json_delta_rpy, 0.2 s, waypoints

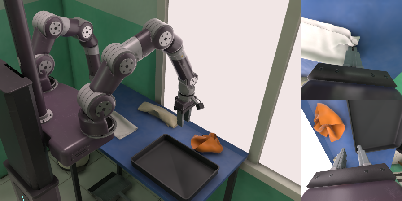R 457 -271 162, 0 0 -100, -100 -1 0, 36. L 354 189 14, 0 -5 -100, 2 100 -5, 3. Base. Camera -444 -913 1041, 60 56 -58, 69 -72 1

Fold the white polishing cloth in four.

{"right": {"position": {"x": 0.1, "y": -0.1, "z": -0.1}}, "left": {"position": {"x": -0.8, "y": -1.7, "z": 2.7}, "rotation": {"roll": -0.7, "pitch": 0.0, "yaw": 0.0}, "grip": 0.00}, "base": {"forward": 0.0, "left": 0.1, "turn_left": 0.0}}
